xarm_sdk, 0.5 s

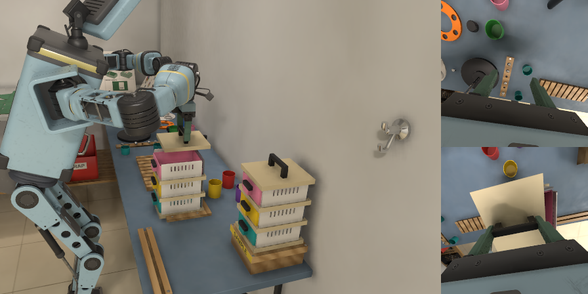R 407 -291 266, -1 0 -100, 0 -100 0, 85. L 436 212 190, 0 0 -100, 1 -100 0, 70. Base. Camera 96 -1440 738, 34 85 -40, 94 -34 6
right.set_servo_cartesian([406.6, -290.9, 266.4, -179.8, 0.5, 0.3])
right.set_gripper_position(657)
left.set_servo_cartesian([436.0, 211.7, 190.3, 179.8, 0.1, 0.4])
left.set_gripper_position(541)
base.move(0.0, 0.0, 0.0)

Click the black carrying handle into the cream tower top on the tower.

right.set_servo_cartesian([391.5, -318.9, 259.1, -179.8, 0.5, 0.3])
right.set_gripper_position(580)
left.set_servo_cartesian([435.8, 211.7, 190.5, 179.8, 0.1, 0.4])
base.move(0.0, -0.1, 0.0)
